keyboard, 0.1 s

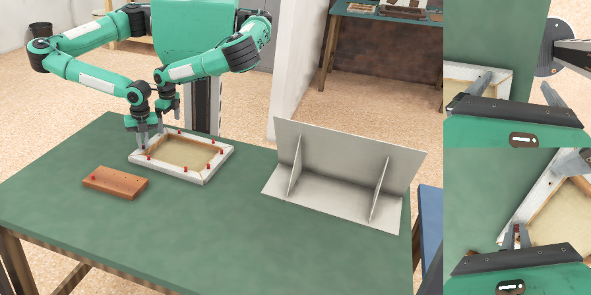R -264 747 1178, 0 100 0, 95 0 32, 12. L -190 748 1349, 1 100 4, 44 -4 90, 110. Base. Camera 784, 2 54 84, 100 -3 0

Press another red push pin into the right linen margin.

R> a1 r4 s1 x12
